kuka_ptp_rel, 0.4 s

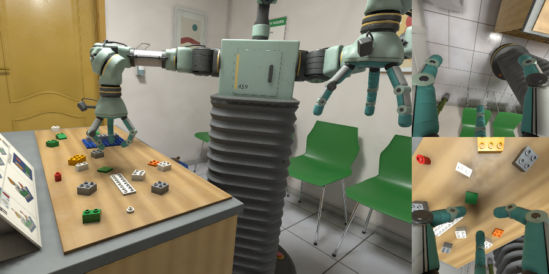R joints 93 75 -102 117 -123 98 33, 390 -403 84, -1 0 -100, -93 37 1, 54, tips 0 -36 139, 30 17 135, -30 17 135. L joints 104 44 -87 103 -121 124 -73, 481 226 250, 0 0 -100, 0 -100 0, 142, tips 0 82 147, 71 -41 147, -71 -41 147. Torso joints 340. Base. Camera 1025 23 298, -95 -20 -23, -22 97 6

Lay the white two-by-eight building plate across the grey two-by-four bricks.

R: PTP_REL {A1 -2.61, A2 -14.73, A3 1.12, A4 -9.66, A5 1.14, A6 -2.02, A7 20.16}
R: GRIP(41.2)
R: SET_thumb({thumb_x 0.0, thumb_y 3.5, thumb_z -0.3})
R: SET_index({index_x -4.4, index_y -1.5, index_z -1.9})
R: SET_middle({middle_x 4.2, middle_y -1.5, middle_z -2.0})
L: PTP_REL {A1 0.13, A2 0.01, A3 0.04, A4 0.12, A5 0.04, A6 0.12, A7 0.06}
